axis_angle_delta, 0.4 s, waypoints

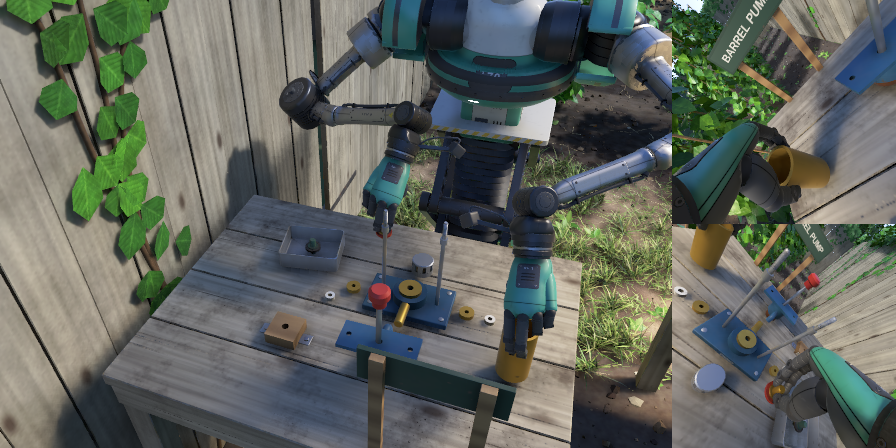R 414 -140 117, 0 -20 -98, 100 1 0, 4, tips 15 35 124, 24 56 126, 6 53 125, -10 43 56, -22 42 51. L 607 156 107, -1 19 -98, -100 0 1, 49, tips 15 -13 124, 24 -78 126, 7 -77 125, -11 -43 56, -22 -41 51. Base. Camera 1279 115 833, -72 -30 -62, -36 93 -3

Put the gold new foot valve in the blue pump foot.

right position: 1.7 7.8 -2.3; rotation: 0.11 0.99 -0.05 0.2; gripper: 0.0; thumb: 0.2 1.2 -0.3; index: -0.3 -0.9 -0.4; middle: 0.0 -0.4 -0.2; ring: 0.0 0.0 0.0; little: 0.1 -0.1 0.1
left position: 0.0 0.0 0.3; rotation: -0.40 -0.91 -0.13 0.1; gripper: 3.4; thumb: 0.2 -3.6 -1.0; index: -0.2 1.8 -0.3; middle: -0.1 1.8 -0.6; ring: 0.0 0.0 0.0; little: 0.1 0.0 0.0
base: 0.0 0.0 0.0
